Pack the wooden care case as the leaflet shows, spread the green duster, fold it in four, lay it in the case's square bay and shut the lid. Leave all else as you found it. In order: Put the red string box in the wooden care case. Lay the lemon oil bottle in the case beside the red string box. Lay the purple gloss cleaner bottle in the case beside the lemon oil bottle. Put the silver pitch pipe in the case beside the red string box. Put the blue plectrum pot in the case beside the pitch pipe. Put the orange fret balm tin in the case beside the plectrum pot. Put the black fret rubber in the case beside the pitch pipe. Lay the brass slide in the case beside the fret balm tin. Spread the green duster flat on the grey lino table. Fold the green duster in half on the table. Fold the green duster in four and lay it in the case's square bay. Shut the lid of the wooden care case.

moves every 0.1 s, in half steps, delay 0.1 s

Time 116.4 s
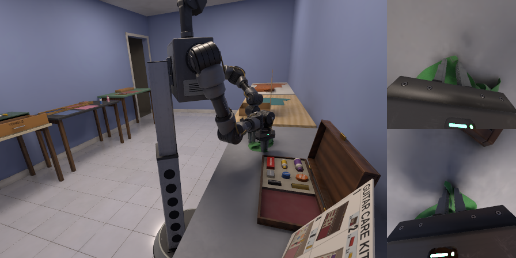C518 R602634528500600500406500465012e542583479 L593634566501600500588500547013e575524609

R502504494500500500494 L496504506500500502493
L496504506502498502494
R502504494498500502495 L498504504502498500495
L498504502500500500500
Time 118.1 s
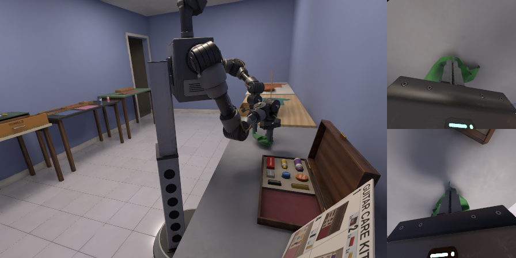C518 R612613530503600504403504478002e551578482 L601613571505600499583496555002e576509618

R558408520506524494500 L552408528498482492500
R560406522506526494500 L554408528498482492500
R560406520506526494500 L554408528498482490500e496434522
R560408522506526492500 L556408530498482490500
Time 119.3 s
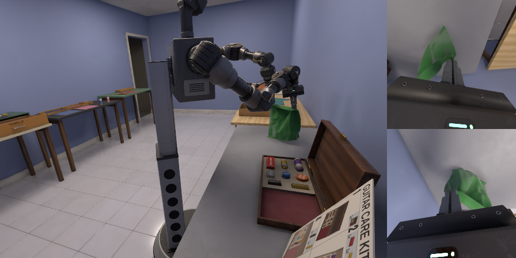C518 R653571544525597507410520539002e582547498 L639571590526597503550484585002e575484622

R544484514502520492500 L538484520502486492500
R520492508502510496500 L518490510500492496500
hold
hold
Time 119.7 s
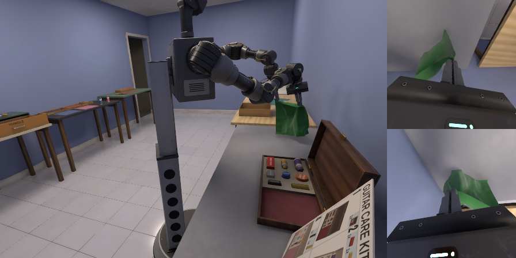C518 R659569546529596506415523547002e584541501 L644569593529596505544482588002e575484621

R500500498
hold
hold
hold
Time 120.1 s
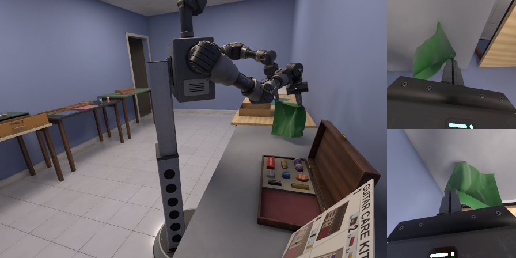C518 R659569546529596506415523547002e584541501 L644569593529596505544482588002e575484621

R500500500 L500500500
hold
hold
hold
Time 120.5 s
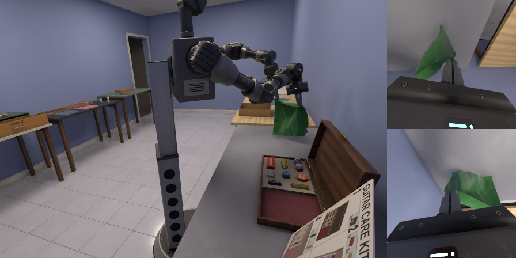C518 R659569546529596506415523547002e584541501 L644569593529596505544482588002e575484621

hold
hold
hold
hold
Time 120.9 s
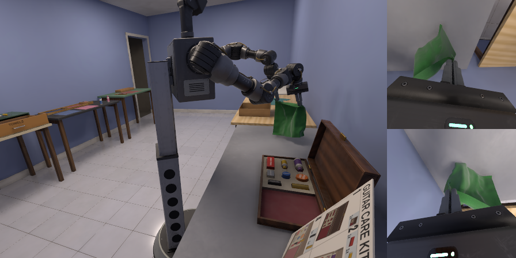C518 R659569546529596506415523547002e584541501 L644569593529596505544482588002e575484621

hold
hold
hold
hold
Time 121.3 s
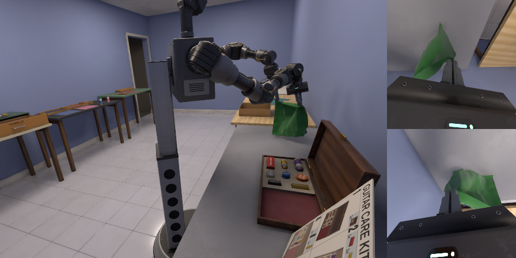C518 R659569546529596506415523547002e584541501 L644569593529596505544482588002e575484621

hold
hold
hold
hold
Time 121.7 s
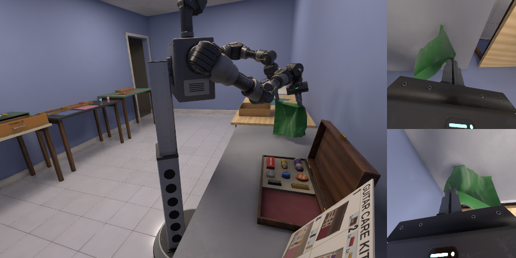C518 R659569546529596506415523547002e584541501 L644569593529596505544482588002e575484621

hold
hold
hold
hold
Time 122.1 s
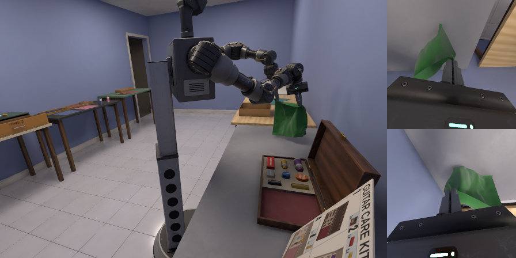C518 R659569546529596506415523547002e584541501 L644569593529596505544482588002e575484621

hold
hold
hold
hold
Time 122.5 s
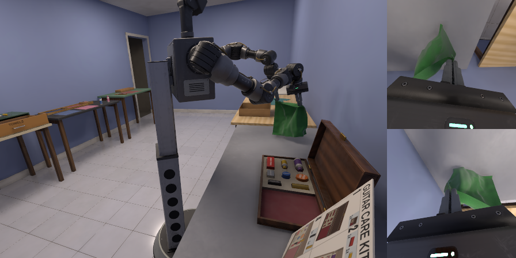C518 R659569546529596506415523547002e584541501 L644569593529596505544482588002e575484621

hold
hold
hold
hold
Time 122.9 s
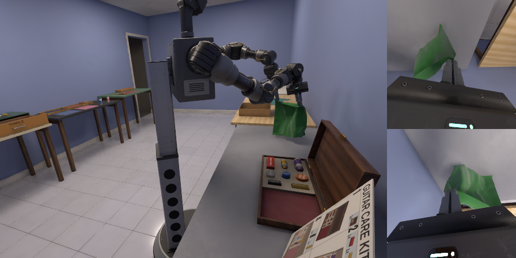C518 R659569546529596506415523547002e584541501 L644569593529596505544482588002e575484621

hold
hold
hold
hold
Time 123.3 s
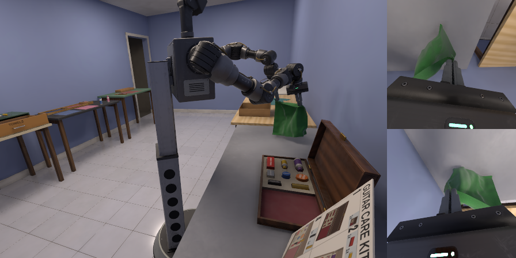C518 R659569546529596506415523547002e584541501 L644569593529596505544482588002e575484621

hold
hold
hold
Re500508492
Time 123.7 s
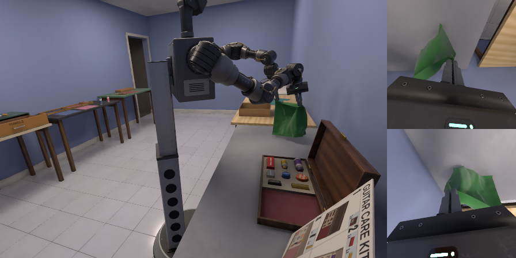C518 R659569546529596506415523547002e584541501 L644569593529596505544482588002e575484621

hold
hold
Re502504492
hold
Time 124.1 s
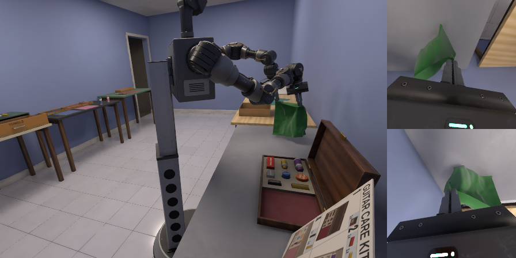C518 R659569546529596506415523547002e584542500 L644569593529596505544482588002e575484621

Re508494494
hold
Re514480498
Re516474500
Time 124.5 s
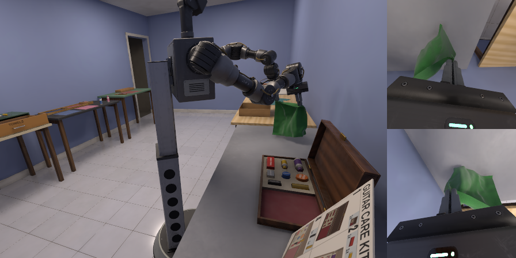C518 R659569546529596506415523547002e586541499 L644569593529596505544482588002e575484621

Re522466498
R500500500e522464498
R500498500500500500500e524458496
Re528452492
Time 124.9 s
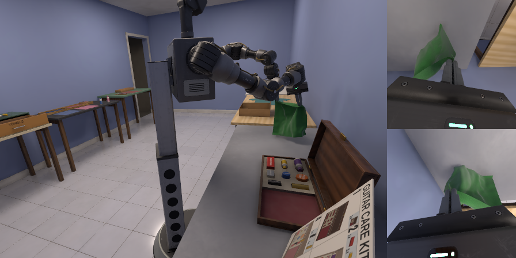C518 R659569546529595506415523547002e590534498 L644569593529596505544482588002e575484621

Re530448490
Re530442490
Re528440490
Re526438490
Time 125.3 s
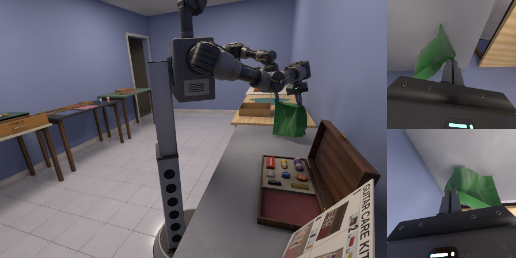C518 R659569546530595506415524547002e595524496 L644569593529596505544482588002e575484621

Re522440492
Re516450496
hold
hold
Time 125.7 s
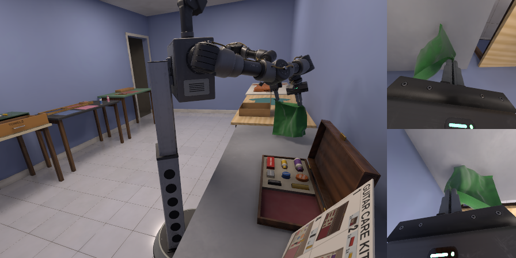C518 R659569546529595506415523547002e598515495 L644569593529596505544482588002e575484621

R500500500
hold
hold
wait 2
Re504480500
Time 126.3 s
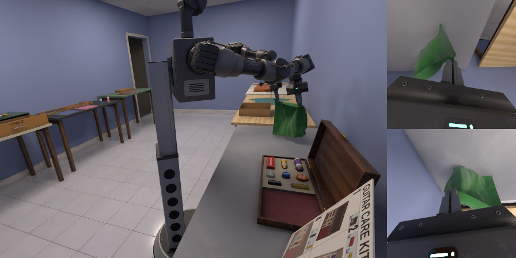C518 R659569546529595506415523547002e598515495 L644569593529596505544482588002e575484621

Re506464502
Re506458504
Re504462506
Re502470506
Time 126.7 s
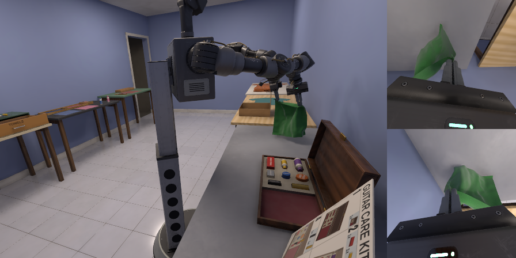C518 R659570546529595506415524547002e599508496 L644569593529596505544482588002e575484621

Re498472508
Re498474508
Re498472508
Re498476506
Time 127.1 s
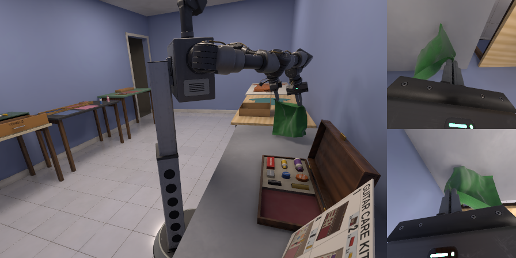C518 R659570546529595506415523547002e599503497 L644569593529596505544482588002e575484621

Re500476504
hold
Re502476500
hold
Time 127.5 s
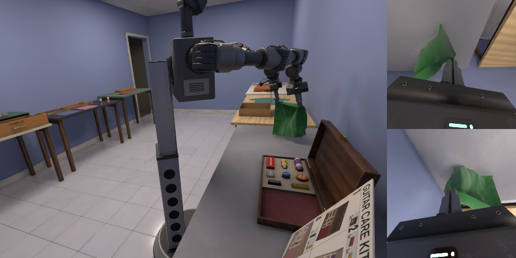C518 R659569546529595506415523547002e600499498 L644569593529596505544482588002e575484621

R500498498e502472500
Re500474498
Re502468498
Re502470498
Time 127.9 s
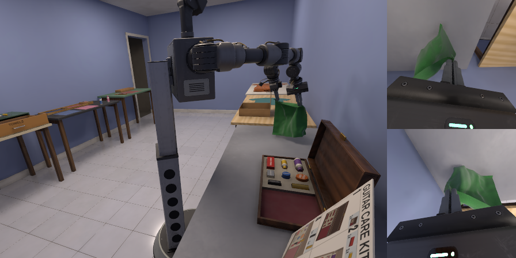C518 R659569546529595506415523547002e600494497 L644569593529596505544482588002e575484621

R498506498 L498506498
R494518498e500492494 L494518498
R482538494 L482538494
R470550488 L468552490
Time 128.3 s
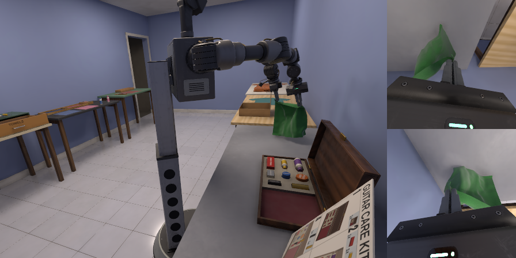C518 R658572546529595506415523547002e600492496 L643572593529596505544482588002e575486621

R448556482 L448558482
R428556477 L428554477e492526524
R414552473500500502500 L414552471e490524526
R408554471500500504500 L410554471500500502500e492528520
